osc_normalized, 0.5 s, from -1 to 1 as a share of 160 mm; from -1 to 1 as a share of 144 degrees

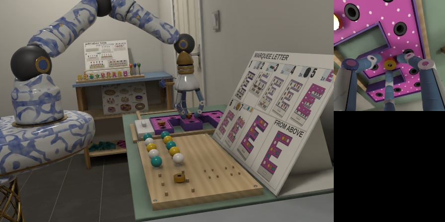R 557 -77 32, 0 0 -100, 98 22 0, 37, tips 0 -26 146, 23 13 147, -23 13 146. Base. Camera -128 -1035 304, 51 83 -21, 84 -54 -7

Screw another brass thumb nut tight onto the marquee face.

[0.002, -0.002, 0.001, 0.000, -0.001, 0.442, 0.56, 0.000, 0.014, 0.003, -0.027, -0.014, -0.007, 0.016, -0.002, 0.003, 0.000, 0.000, 0.000]
